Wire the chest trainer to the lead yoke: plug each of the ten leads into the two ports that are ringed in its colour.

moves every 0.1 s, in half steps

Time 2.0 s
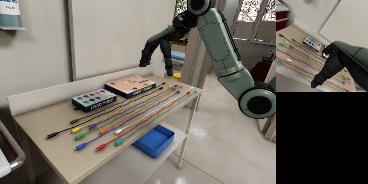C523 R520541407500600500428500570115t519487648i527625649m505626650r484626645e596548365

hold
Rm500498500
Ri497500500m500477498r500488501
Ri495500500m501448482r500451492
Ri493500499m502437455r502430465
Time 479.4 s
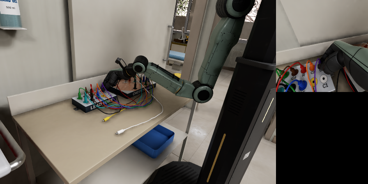C523 R459592465442578479466500594000t519544648i522569650m508554577r487551569e587577445

R500502498t500493501i499507500m500498511r500498510
R504498499t501492501i499507500r500498508
R510490500t500492501i499506501m500501505
R516478502500494498500t500497500i499502500r500500501
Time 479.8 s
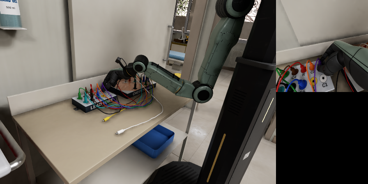C523 R459591465442579479466500594007t520538649i521575650m508552588r487548579e588577445

R520472501501488494500t499500500i500499500
R524468495504478491500t500501500
R525464487507466487500t500501500
R524466477512456484500
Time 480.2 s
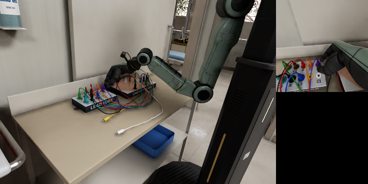C523 R465584463452583472451500587009t519536649i521575650m508553589r487549580e588577446

R519470470517448481500
R516476465519444482500
R513480462518442484500
R511484460520444486500
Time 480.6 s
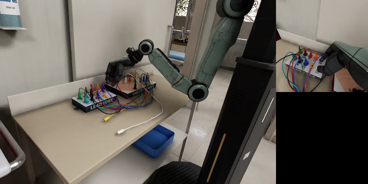C523 R470579455476592469419498559008t519537649i521575650m508553589r487549580e582576447

R509488459523444489500
R508490457525444491500
R510492455524444493500
R510492455523444497500
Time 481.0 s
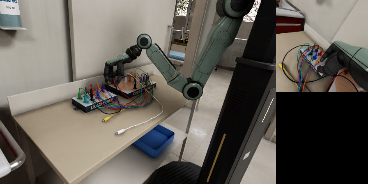C523 R473576446493598481402497520008t519537649i521575650m508553589r487549580e575575447

R512494456523444499500
R513496454524444501500
R515498454523444505500
R517500455522444509500
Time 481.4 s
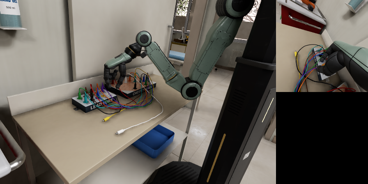C523 R476576437496600498403496476008t519537649i521575650m508553589r487549580e573574446

R518500457522444511500
R518502457520446513500
R518504457519446515500
R518506459517444516500
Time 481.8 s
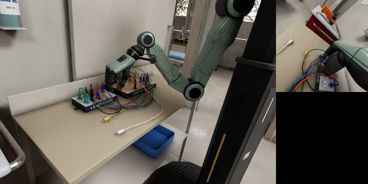C523 R479576429486598510419494441008t519537649i521575650m508553589r487549580e576575444

R520506459514444518500
R521508462512444521500
R521510464511446523500
R519512463509446523500
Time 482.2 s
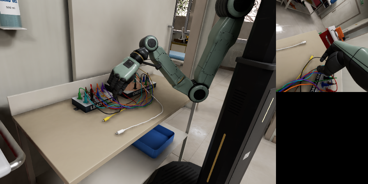C523 R483577419463592511457493410008t519537649i521575650m508553589r487549580e582576444

R518514465505444524500
R517518469500444525500
R515520471499444524500
R512524474499444524500
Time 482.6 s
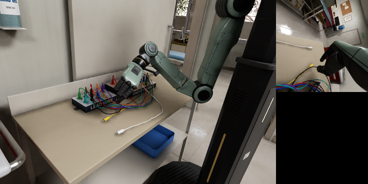C523 R486581410445583493501492400008t519537649i521575650m508553589r487549580e587577445

R510528476495446523500
R507532479491446522500
R502536482488444524500
R495544485487444522500
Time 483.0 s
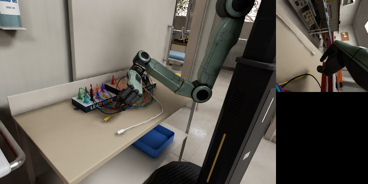C523 R488587404440570463544490411008t519537649i521575650m508553589r487549580e585576446

R492550490487446520500
R491544496488458516500
R490534498490472508500
R492526498495480505500
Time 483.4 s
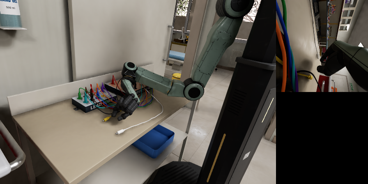C523 R486595401447559439569489429008t519537649i521575650m508553589r487549580e576575447

R496518501497488503500
R498508502500494502500
hold
R500500500
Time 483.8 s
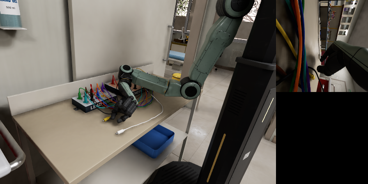C523 R485598401451556434576490435008t519537649i521575650m508553589r487549580e573574448

hold
R497500503
R480502516500502498500
R465506529
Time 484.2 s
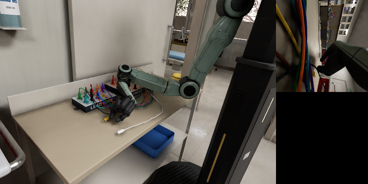C523 R483599403451557434575489435008t519537649i521575650m508553589r487549580e571574448

R460506532
R463504526
R472510514
R483518504
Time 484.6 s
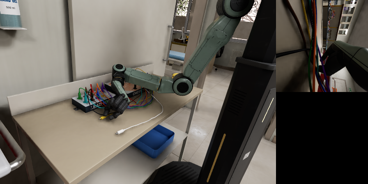C523 R476600408451557434575489435005t516540648i521575650m508553589r487549580e563571450

R490522498t504497501
R493520494t507494502
R497516495t509493503
Rt509492502
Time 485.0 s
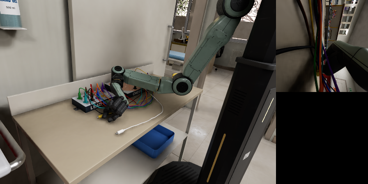C523 R475602407451557434575490435004t515541648i521575650m508553589r487549580e562571450

R498508500t509492502
Rt510491502
R498506502t511491502
R500496500t511491503
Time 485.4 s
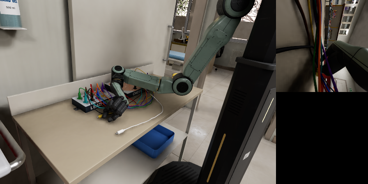C523 R475602407450557435575490435007t518538648i521575650m508553589r487549580e562571450

R500484498t512491503
R502466500t509493502
R501450504t504497500
R489448512500504500500t496503499
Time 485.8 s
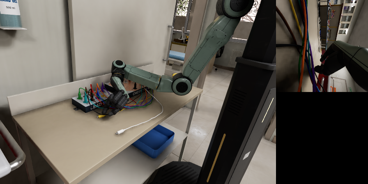C523 R475594408450558435575490434014t528531650i521575650m508553589r487549580e562571450

R477458521500506500500t492506498
R470478532498508500500
R470494534498510500500t496503499
R481500522500508500500
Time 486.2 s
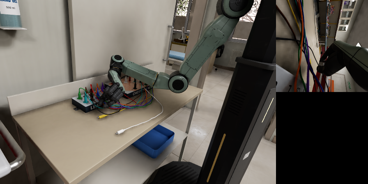C523 R468589415446557438570489429009t520536649i521575650m508553589r487549580e558569453

hold
hold
hold
R500500500
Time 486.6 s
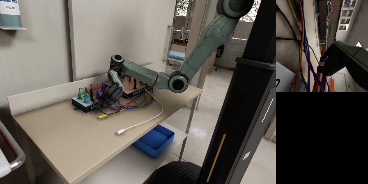C523 R468589415446558439569489429009t520536649i521575650m508553589r487549580e558569453

hold
hold
R512516509503500497500
R523534518508502492500
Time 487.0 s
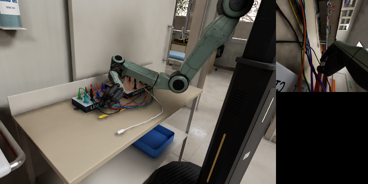C523 R469591416447559439569489429009t519536649i521575650m508553589r487549580e559569453

R518542512508500492500
R510538502508498494500
R506530491505500495500
R504522484
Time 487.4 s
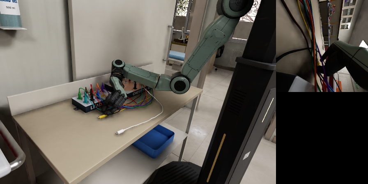C523 R472599417450565442569489428009t519536648i521575650m508553589r487549580e560570452

R502516484498500502500
R497510485495500505500
R492508488494502507500
R488508489494502509500
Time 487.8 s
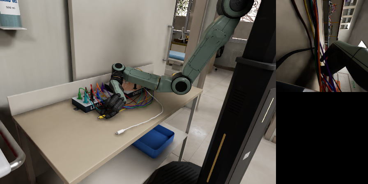C523 R471602414448561441569489428008t518537648i521575650m508553589r487549580e562570452

R490508491
R493510494498500502500
R497508497498500502500t503500501
Rt505499501
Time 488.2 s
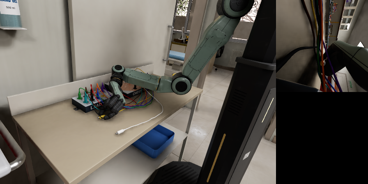C523 R470603412445558440569490428007t516538648i521575650m508553589r487549580e562570451

hold
Rt506498501
Rt505501501i500499500
Rt504504500i501496500
R498506498t503505500i500496500
Rt503506500i500496500
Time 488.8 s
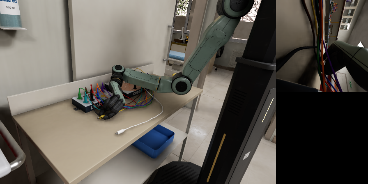C523 R470603412445558440569490428004t516540649i521573650m508553589r487549580e562570451

Ri500495500
Rt503505500i501495500
Rt503502500i500498500
Rt503507498i501493498m500500499r500500499
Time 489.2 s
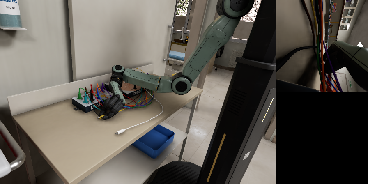C523 R470603412445557439569490428000t517543649i521571651m508553589r487549580e562570451

Rt504512497i502488496m500500496r500500496
Rt504514496i503485495
Rm500500496r500500496
Rm500500496r500500497
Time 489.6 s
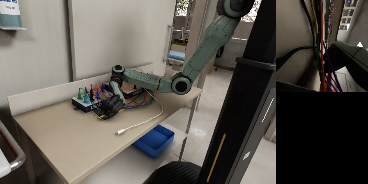C523 R470603412445557439569489428000t517545649i521571651m508553585r487549575e562570451

Rm500500496r500500497
Rm500500496r500501497
hold
Rm500500496r500501497
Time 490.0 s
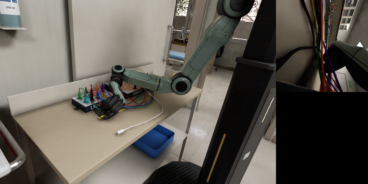C523 R470603412445557439569489428000t517545649i522571651m508553580r487550571e561570451

hold
Rm500500497r500501497
hold
hold
R502500498502504498500t503513496i502485495m500501499r500501499
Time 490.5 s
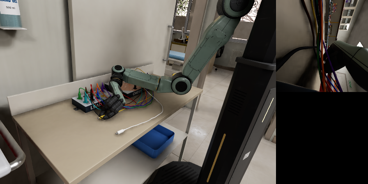C523 R470603412445557439569489428000t517545649i522571651m508553576r487551568e561570451

R507490497505508497500
R511476496507512497500t503514496
R517466496507520495500t503510497i502489497
R521458499508530492500t503509497i502491497
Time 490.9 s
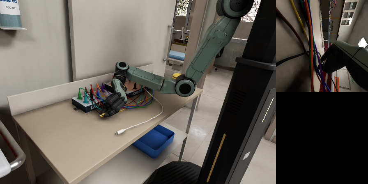C523 R471599412442561446563491423000t517544649i521570651m508554576r487552567e568573450

R520454501511540488500t503508498i501492498m500500501r500500501
R520454503510548484500t503507498
R518456504509552479500m500499502r500499502
R515460507507554477500t502508498
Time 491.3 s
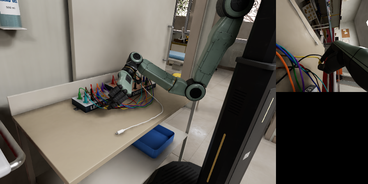C523 R476589413436573475529492404000t518543649i521570651m508554577r487551568e580576447

R510464510505556477500t502510497i502490497
R508468512501556476500t501509498i501492498m500501499r500501499
R507470514498556475500t502508498
R505472515496556474500t502509498m499500500
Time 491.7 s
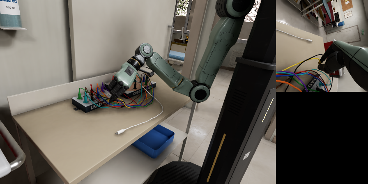C523 R479582417447585502484493402000t518543649i521570651m508554577r487552568e583576445

R502474517493556476500t502511497i502490497
R500476516491556477500t502512496i502489496
R498478518489556477500t502514496i502487496m501500499
R497480520486556478500t502515495i502486495
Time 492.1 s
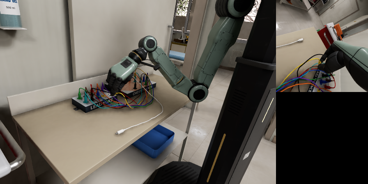C523 R480577422468593515443494418000t518544649i522569651m508554577r487552568e579576444

R497482524484556482500t502516495i502485495r500500499
R497484524481554483500t503516495
R494486525481556485500
R492490527478556487500
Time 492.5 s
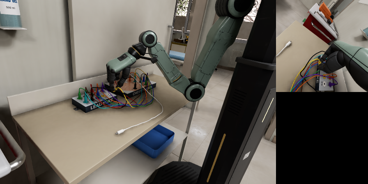C523 R480574427485598512416494446000t518544649i521569651m509554576r487552567e575575444

R492492527478556489500
R494492527477556493500
R493494529474554496500t503514496i502487496
R491496529474554498500t503516495i503485495
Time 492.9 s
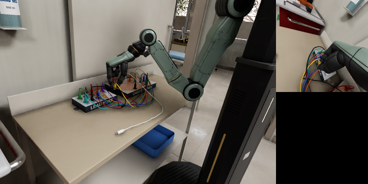C523 R478572432495600498401494487000t518544649i521569651m509554576r487552567e574575444

R491498529475556500500t503514496i502487496
R493500523481544502500t503515495i502486495
Rt503516495i502485495
R500500502500504500500t503514496i502487496
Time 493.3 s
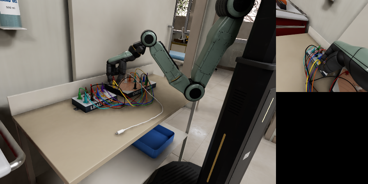C523 R477572437491598483403495523000t518544649i521569651m509554576r487552567e576575444

Rt502510497i501491497
Rt502509498i501493498r500500501
R500500502498502502500m499500501r500499502
R498500508495508503500m499500502
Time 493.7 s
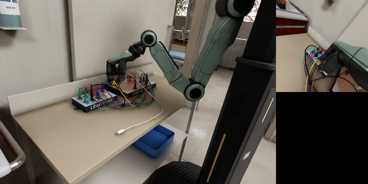C523 R476572437491598483403495525000t518543649i521569651m508554576r487551568e576575444

R497500514491518504500
R495500521487526505500
R493502529482534508500
R490504533479542512500
